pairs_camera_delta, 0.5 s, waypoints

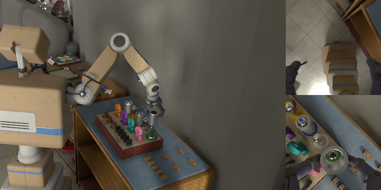R 57 103 1680, 5 66 75, 96 18 -22, 44, tips 0 -29 145, 0 31 146. L -611 -75 1865, -6 89 46, 100 8 -2, 126, tips 0 75 146, 0 -74 147. Base. Camera 1079, 6 -89 -46

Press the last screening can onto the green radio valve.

R: position x=-3 y=+27 z=+15 rotation rx=-0.1 ry=+0.1 rz=-0.2 grip=-14 thumb thumb_x=+0 thumb_y=+30 thumb_z=-12 index index_x=+0 index_y=-46 index_z=-21 | L: position x=+0 y=+0 z=+0 rotation rx=+0.1 ry=+0.0 rz=+0.0 | base forward=+0 left=+0 turn_left=+0.0
